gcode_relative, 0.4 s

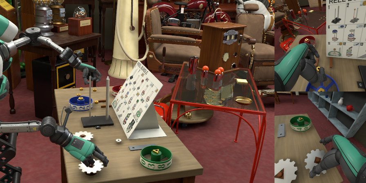R 471 -547 62, 34 36 -87, 77 -64 4, 96, tips 15 -10 123, 24 102 125, 6 104 125, -10 40 66, -21 39 60. L 578 95 132, 23 -40 -89, -90 -44 -3, 20, tips 16 -23 106, 17 -72 107, 6 -44 74, -10 -40 66, -21 -39 59. Base. Camera 308 -1595 736, 28 89 -35, 96 -28 5

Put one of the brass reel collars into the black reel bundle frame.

T2 G91 G1 X-32.1 Y74.3 Z-34.8 A-0.2 B0.7 C0.1 S27.1
